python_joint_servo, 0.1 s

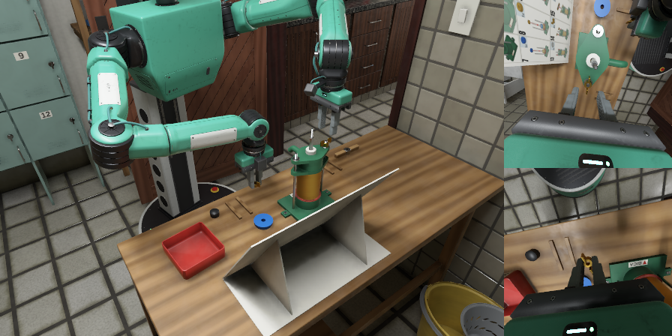R joints 75 32 -92 103 -105 83 -94, 539 -99 76, -1 1 -100, 23 97 0, 16. L joints 107 15 -111 74 -70 79 -49, 685 55 263, 1 0 -100, -98 22 -1, 36. Torso joints 628. Base. Camera 1154 -720 768, -57 57 -59, 72 69 -3
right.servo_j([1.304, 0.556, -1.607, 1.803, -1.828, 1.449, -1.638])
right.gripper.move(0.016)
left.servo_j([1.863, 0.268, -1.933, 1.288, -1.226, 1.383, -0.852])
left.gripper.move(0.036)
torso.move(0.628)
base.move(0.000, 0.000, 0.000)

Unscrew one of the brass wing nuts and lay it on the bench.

right.servo_j([1.252, 0.554, -1.640, 1.782, -1.883, 1.395, -1.661])
right.gripper.move(0.009)
left.servo_j([1.866, 0.266, -1.948, 1.290, -1.220, 1.368, -0.853])
base.move(0.000, 0.000, -0.001)
